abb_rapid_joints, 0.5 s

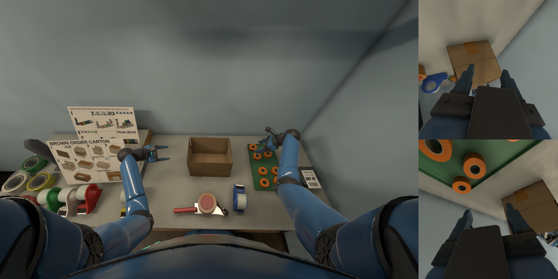R joints 24 32 60 34 -90 95, 631 -327 149, 26 50 -83, -88 48 2, 76. L joints 26 10 91 49 -89 66, 561 262 184, 46 -62 -63, 86 14 49, 60. Torso joints 845. Base. Head 0 52. Camera 105 0 904, 61 0 -79, 0 -100 0
T_ROB_R: MoveAbsJ [24.3,31.9,59.8,34.0,-89.8,95.4], vmax, fine, tool0;
T_ROB_R: g_MoveTo 76.0;
T_ROB_L: MoveAbsJ [26.0,10.4,91.0,49.4,-89.0,65.9], vmax, fine, tool0;
T_ROB_L: g_MoveTo 60.3;
Set_torso [845.0];
Set_base [0.0,0.0,0.0];
Set_head [0.0,52.1];

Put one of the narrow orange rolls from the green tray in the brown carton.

T_ROB_R: MoveAbsJ [25.6,33.2,61.0,29.1,-88.7,100.5], vmax, fine, tool0;
T_ROB_L: MoveAbsJ [26.6,9.5,92.1,49.9,-88.3,65.1], vmax, fine, tool0;
